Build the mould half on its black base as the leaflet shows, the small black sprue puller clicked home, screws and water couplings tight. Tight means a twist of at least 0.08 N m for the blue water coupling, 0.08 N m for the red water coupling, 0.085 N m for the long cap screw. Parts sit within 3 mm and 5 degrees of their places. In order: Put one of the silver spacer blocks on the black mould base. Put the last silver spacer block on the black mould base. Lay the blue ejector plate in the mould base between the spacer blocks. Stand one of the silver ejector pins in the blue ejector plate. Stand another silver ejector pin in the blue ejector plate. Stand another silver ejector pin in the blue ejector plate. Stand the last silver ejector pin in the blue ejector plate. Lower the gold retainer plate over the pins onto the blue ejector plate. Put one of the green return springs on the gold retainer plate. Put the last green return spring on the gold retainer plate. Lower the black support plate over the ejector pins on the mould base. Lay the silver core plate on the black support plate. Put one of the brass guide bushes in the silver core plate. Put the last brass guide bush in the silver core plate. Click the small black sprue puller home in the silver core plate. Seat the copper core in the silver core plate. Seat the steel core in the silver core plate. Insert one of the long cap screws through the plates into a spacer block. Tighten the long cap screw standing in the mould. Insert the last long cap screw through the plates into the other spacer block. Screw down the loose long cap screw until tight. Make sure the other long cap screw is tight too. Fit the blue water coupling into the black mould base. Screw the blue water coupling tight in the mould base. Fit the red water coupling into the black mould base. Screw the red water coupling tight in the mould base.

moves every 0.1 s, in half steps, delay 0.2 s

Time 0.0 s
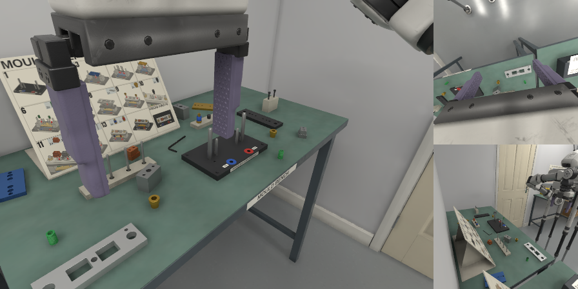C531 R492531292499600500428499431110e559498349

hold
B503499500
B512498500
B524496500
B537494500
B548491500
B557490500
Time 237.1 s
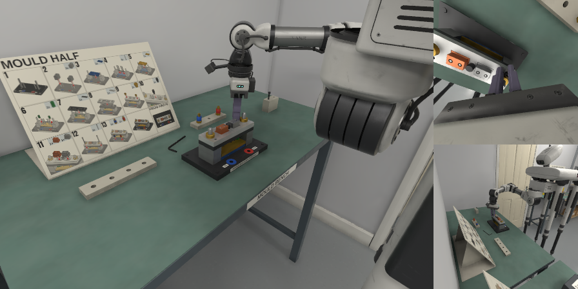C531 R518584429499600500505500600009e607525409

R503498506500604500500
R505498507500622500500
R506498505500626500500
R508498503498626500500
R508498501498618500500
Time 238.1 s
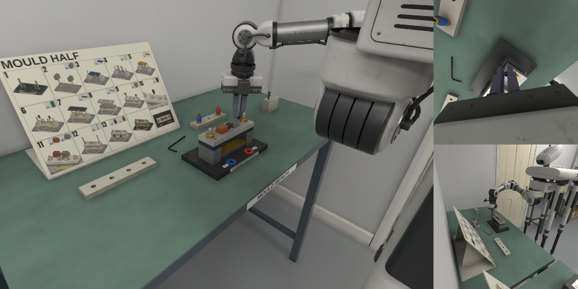C531 R520584431499600501600501508008e608517406

R500500498500498500506
R498500498498486500500
R496498498498466500500e497516506
R494498497500428500500
R494500497500396500500
R492500495500378500500
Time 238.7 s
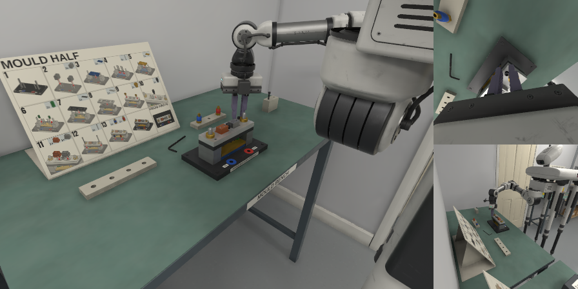C531 R520584431499600500598501518014e608518407

R493500493500374500500
R495500491500374500500
R499500492500382500500
R498500496500424500500
R500500498500470500500
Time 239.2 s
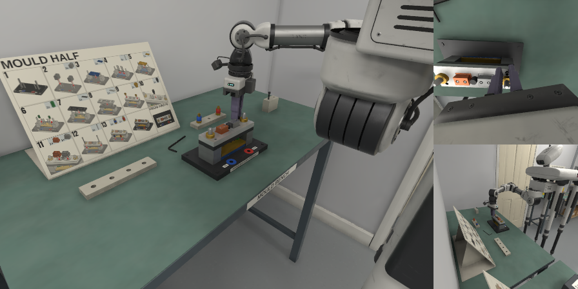C531 R518584430499600500537500593014e607524409

hold
hold
R500500500500500500486
R500500500500502500500
R500500500500514500500
R500500502500532500500
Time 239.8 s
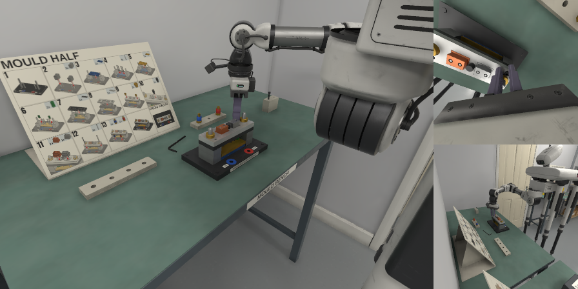C531 R518584429499600500503500600014e607525409

R502500502500568500500
R503500506500602500500
R505500507500622500500e505484494
R506500505500626500500
R508500503500626500500
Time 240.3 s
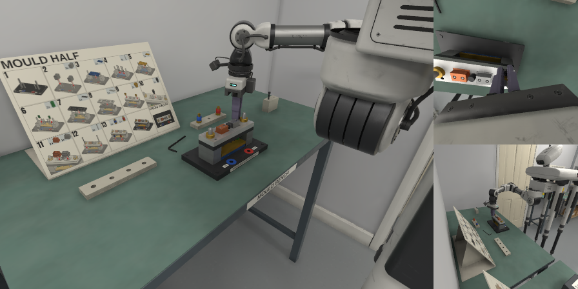C531 R518584430499600501546500589009e607522408

R508500503500618500500
R506500501498576500500
R502500498498532500500
hold
R500500498500500500500
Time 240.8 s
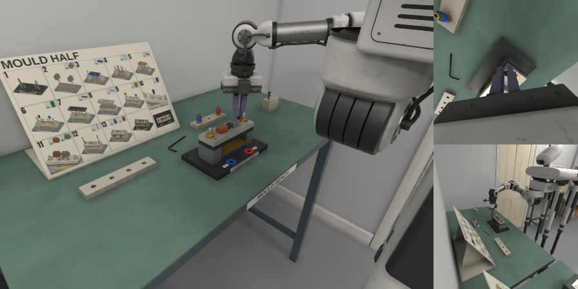C531 R520584431499600501600501509009e608517407

R500500498500498500510
R500500498500500500505
R500500498500498500500
R498500498500486500500
R498500500500466500500
R494500499500430500500
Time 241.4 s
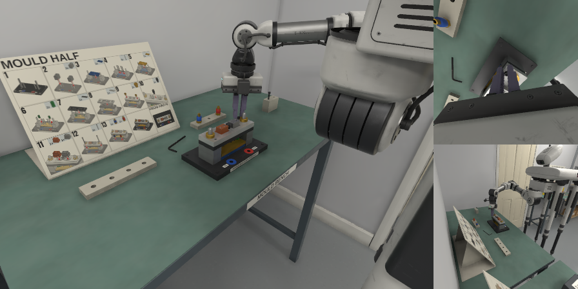C531 R520584431499600501600501508016e608517407

R492500497500396500500
R492500495500378500500
R495500493500374500500
R495500491500374500500
R497500492500382500500e499528506
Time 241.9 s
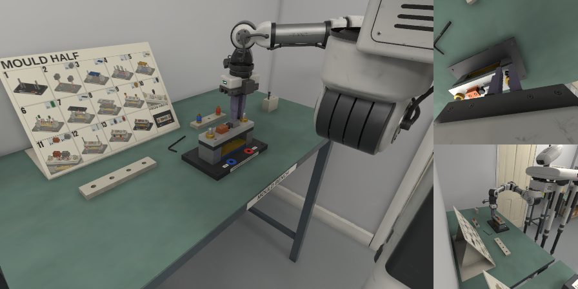C531 R519584430499600501573500568014e607521408

R498500496500424500500
R500502498500470500500
hold
hold
R500500500500500500486
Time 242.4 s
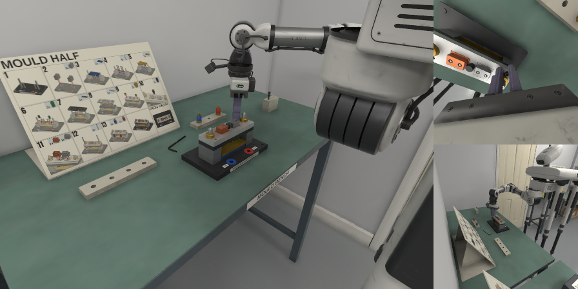C531 R518584429499600500503500600014e607526409

R500500500500502500500
R500498502500514500500
R500500502500532500500
R502500504500568500500
R503500506500602500500
R505500507498622500500
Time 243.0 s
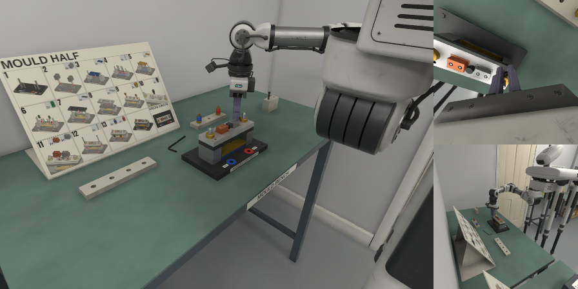C531 R518584429499600501519500598008e607524409

R508500505498626500500
R508500503500626500500
R508500501500618500500
R506500501500576500500
R502500498498530500500
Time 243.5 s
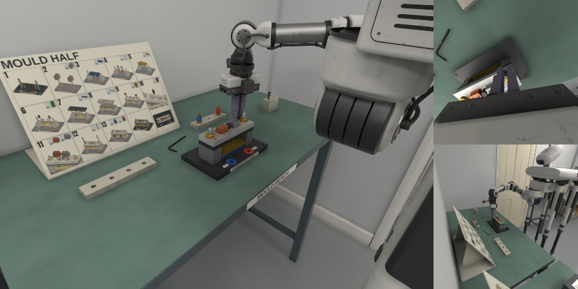C531 R519584431499600501591501541008e608519407

hold
R500500498500500500500
hold
hold
R500500498498500500510
R500498498498500500506
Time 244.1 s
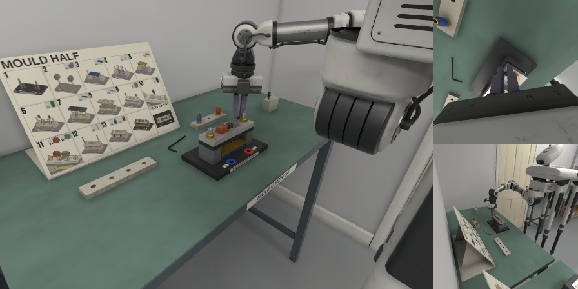C531 R520584431499600501600501508008e608517406

R500498496500496500500e502508500
R499498494500482500500
R497498494500446500500
R494500497500408500500
R494500497500386500500
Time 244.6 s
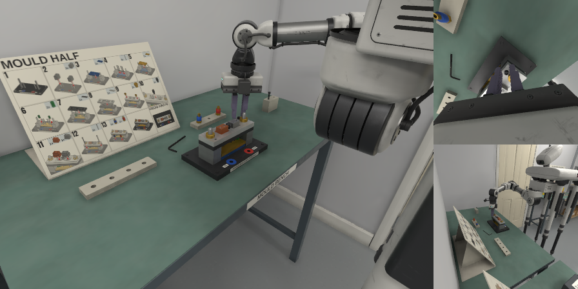C531 R520584430499600501597501523014e608518407

R494500495500382500500
R497500494500382500500
R497500494500390500500
R498500498500428500500
hold
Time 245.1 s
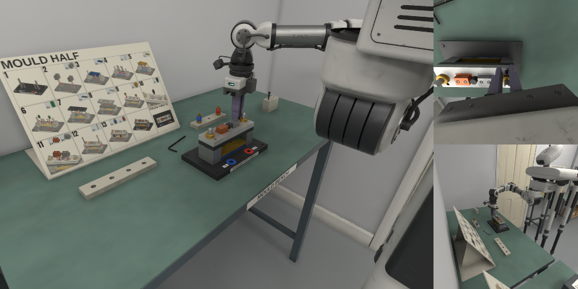C531 R518584429499600500532500595014e608524408

R500500500500496500500
hold
R500500500500500500486
hold
R502500500500502500500
R500500500500506500500
R500500498500514500500
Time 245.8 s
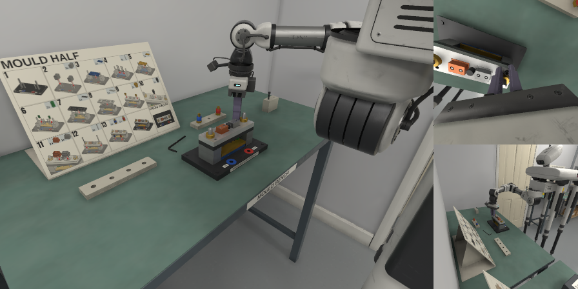C531 R518584429499600500520500598013e608524408

R502500500500546500500
R502500502500580500500
R504500502500598500500e502490496
R504500502498602500500
R504500502498602500500
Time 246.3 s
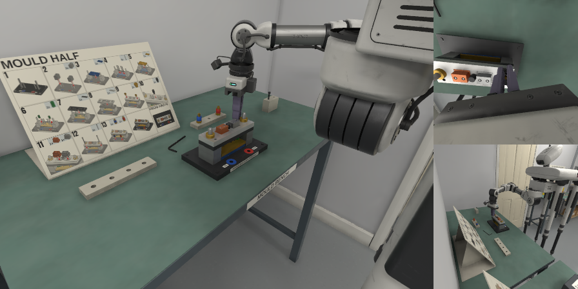C531 R519584430498600501548500587007e608523408

R506500501498596500500
R504500500500562500500
hold
R500500498
hold
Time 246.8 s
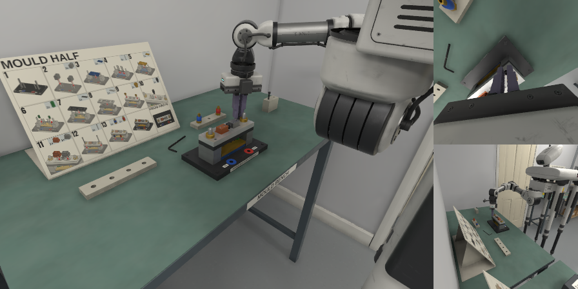C531 R520584431498600501596501527007e608519407

R500500498500500500510
R500500498500500500506
hold
hold
hold
R500500500500496500500
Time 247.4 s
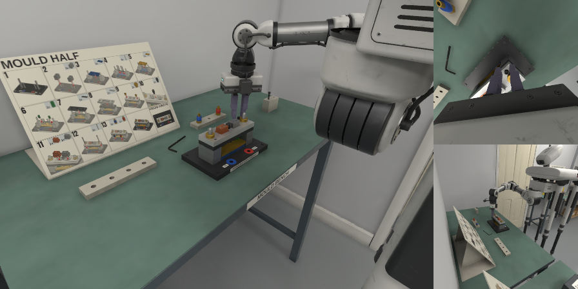C531 R520584430498600501597501525017e608519407

R498500500500484500500
R496500500500452500500
R496500498500420500500
R496500498500404500500
R496500496500400500500
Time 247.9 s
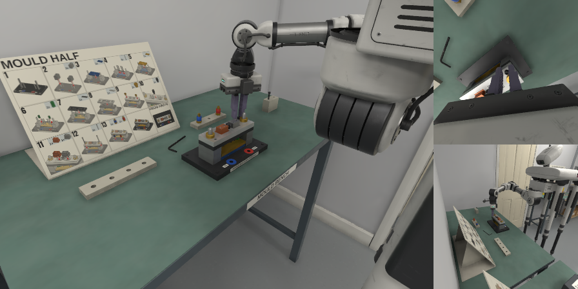C531 R519584430498600501589501546013e608520407

R496500496500398500500
R496500496500404500500
R498500496500438500500
hold
hold
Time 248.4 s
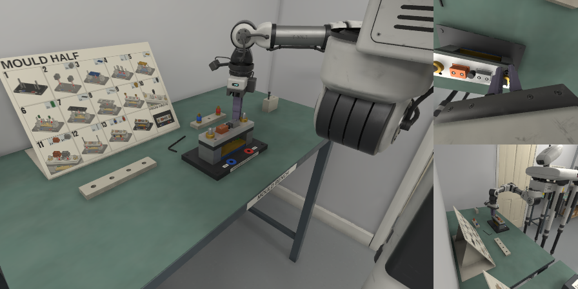C531 R518584429499600500521500598013e608524408

hold
R500500502500502500486
hold
R500500500500504500500
R500500500500514500500
R500502500500546500500
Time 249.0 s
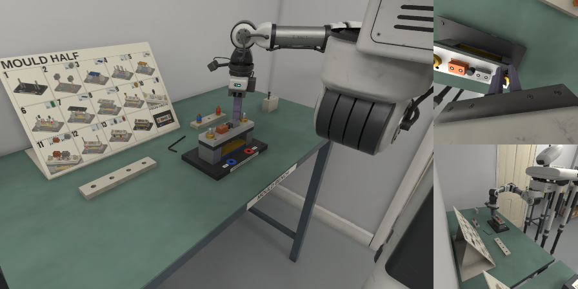C531 R518584429499600500520500598008e608524408

R502502502500580500500
R504502502500598500500e500488496
R504502502500602500500
R504502502498602500500
R504502500498596500500
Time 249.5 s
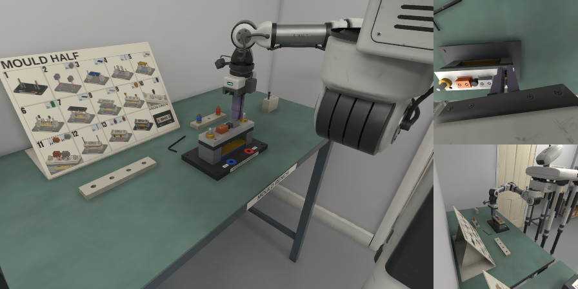C531 R519584430498600501563500578007e608522408

R504500500500562500500
R502500500500526500500
hold
hold
R500500500500502500510
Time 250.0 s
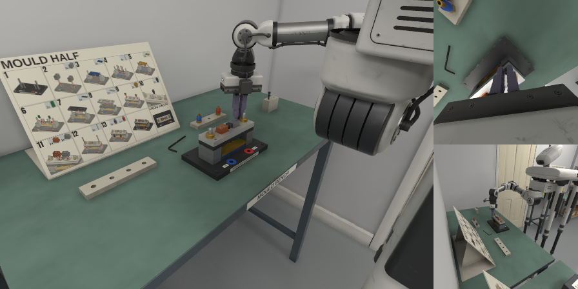C531 R520584431499600501597501526007e608518407

R500500500500500500506
R500500500500494500500
R498500500500484500500
R496500498500454500500
R496500498500422500500
R496500496500404500500
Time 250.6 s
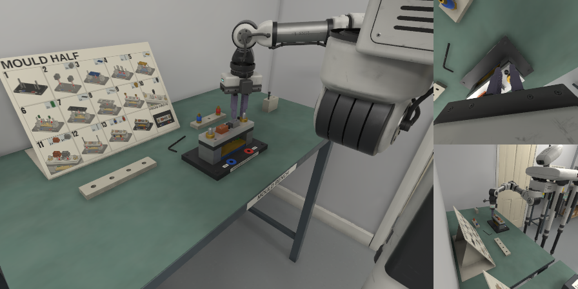C531 R519584431499600501594501533014e608519407

R496500496500400500500
R496500496500400500500
R496500496500406500500
R498500498500438500500
hold
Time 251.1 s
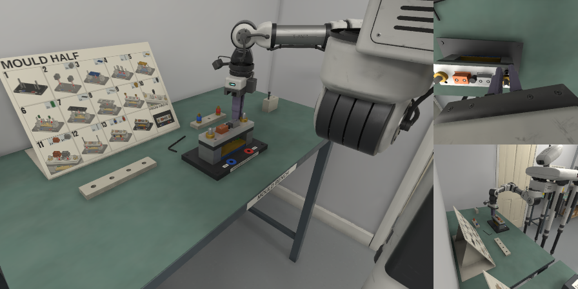C531 R518584429499600501531500595013e608524408

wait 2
R500500498500500500486
R500500498500502500500
R500500500500506500500
R500500502500514500500
R500502500498546500500e502502500
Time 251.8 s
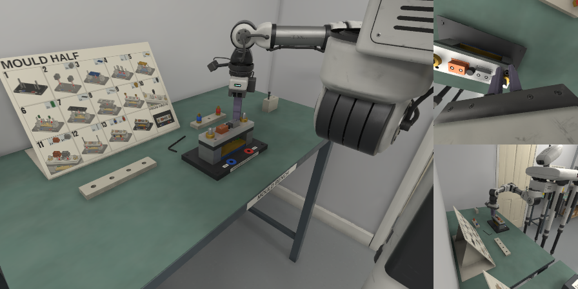C531 R518584429499600501521500598011e608524408

R502502502500580500500
R504502502500598500500
R504502502498602500500
R504500502498604500500
R504500502500596500500
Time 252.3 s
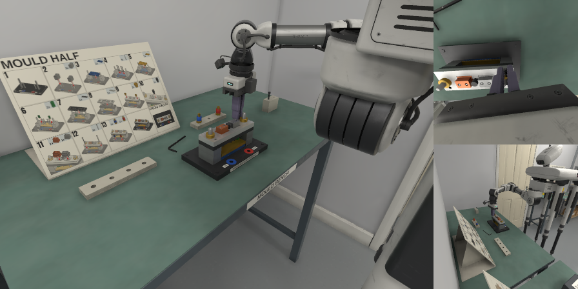C531 R519584430499600501563500578008e608522408

R502500502500562500500
hold
hold
hold
R500500500500502500510
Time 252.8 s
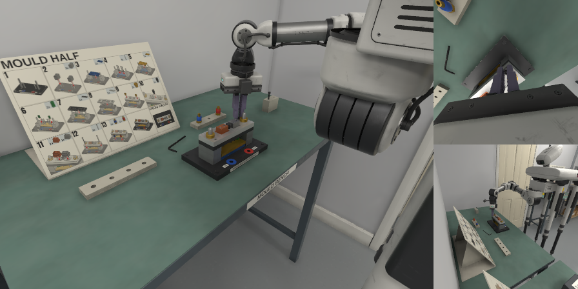C531 R520584431499600501597501526007e608518407

R500500500500500500506
R500500500500494500500
R498500500500484502500
R496500498500454502500
R496500498500422500500
R496500496500404500500
R496500496500400500500
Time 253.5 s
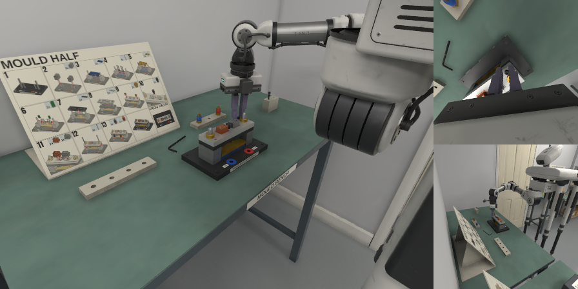C531 R519584430498600501592501539013e608519407

R496500496500400500500
R496500496502406500500
R498500498502438500500
R500500498
hold
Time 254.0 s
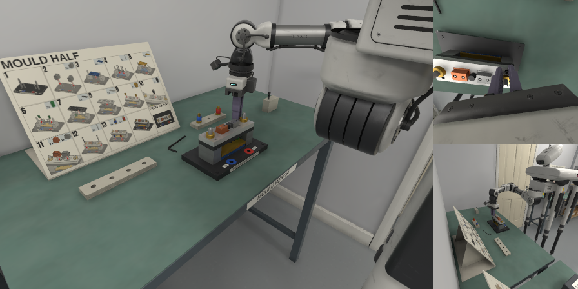C531 R518584429499600501524500597013e608524408

hold
R500500500498500500486
R500500500498502500500
R500500500500506500500
R500500502500514500500
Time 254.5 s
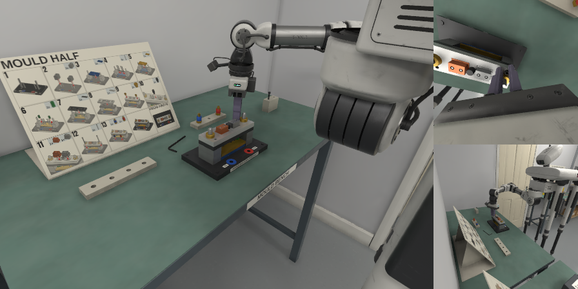C531 R518584429499600500520500598013e608524408

R502500502500546500500e504502498
R502500502498578500500
R504500502498598500500
R504500502500604500500
R504500502500604500500
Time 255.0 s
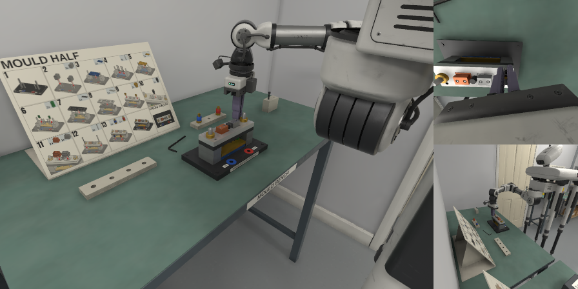C531 R519584430499600500563501578008e608523408

R504500502500596500500
R502500502500562500500
hold
hold
hold
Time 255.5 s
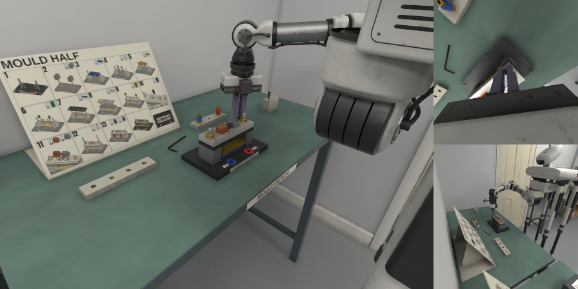C531 R520584431499600501597501526008e608518407

R500500500500500500510
R500500500500500500506
R500500500500496500500
R498500500500486500500
R498500498500454500500
R496500498500420500500
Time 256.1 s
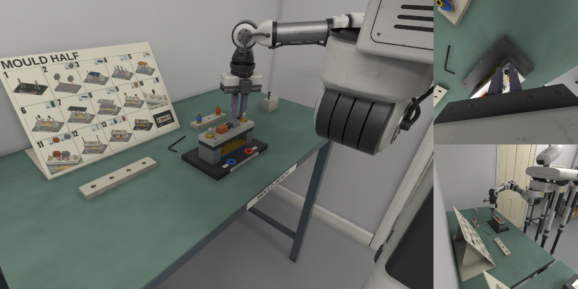C531 R520584431499600501596501527013e608518407

R496500496500402500500
R494500495500400500500
R496500496500400500500
R498500496500404500500
R498500498500438500500
